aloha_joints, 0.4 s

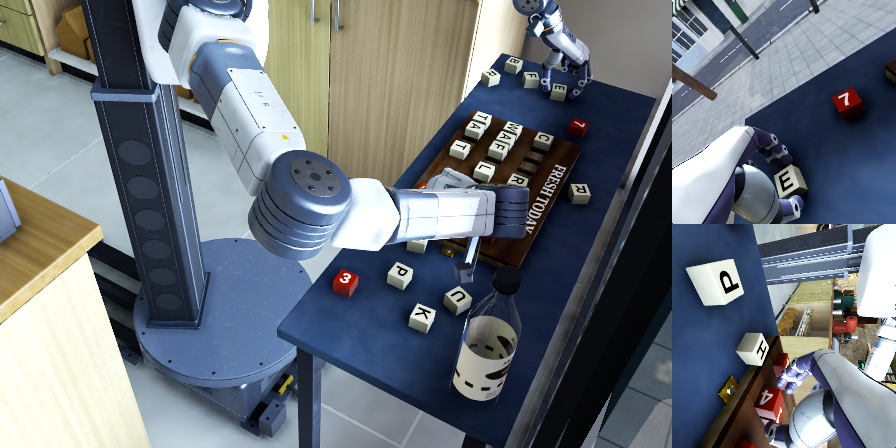R joints 68 65 -91 91 -41 70 21, 464 -237 808, 35 60 -72, -87 50 0, 41, tips 15 19 124, 24 75 125, 7 75 125, -10 40 66, -21 39 59. L joints 71 27 -80 53 69 -44 12, 753 200 781, 0 0 -100, -96 29 0, 39, tips 15 -20 124, 23 -74 126, 6 -74 125, -10 -40 65, -21 -39 59. Torso joints 635. Base. Camera 257 -1086 1588, 1 72 -69, 100 1 3
[1.235, 0.471, -1.404, 0.917, 1.203, -0.763, 0.209, 0.40, 0.015, -0.020, 0.124, 0.023, -0.074, 0.126, 0.006, -0.074, 0.125, -0.010, -0.040, 0.065, -0.021, -0.039, 0.059, 1.183, 1.129, -1.583, 1.596, -0.724, 1.213, 0.366, 0.43, 0.015, 0.019, 0.124, 0.024, 0.075, 0.125, 0.007, 0.075, 0.125, -0.010, 0.040, 0.066, -0.021, 0.039, 0.059, 0.635, 0.000, 0.000, 0.000]

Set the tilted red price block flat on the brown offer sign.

[1.235, 0.471, -1.404, 0.917, 1.203, -0.763, 0.209, 0.40, 0.015, -0.020, 0.124, 0.023, -0.074, 0.126, 0.006, -0.074, 0.125, -0.010, -0.040, 0.066, -0.022, -0.039, 0.059, 1.165, 1.118, -1.586, 1.581, -0.725, 1.204, 0.349, 0.43, 0.015, 0.018, 0.124, 0.024, 0.075, 0.125, 0.007, 0.076, 0.125, -0.010, 0.040, 0.065, -0.021, 0.039, 0.059, 0.635, 0.000, 0.000, 0.000]
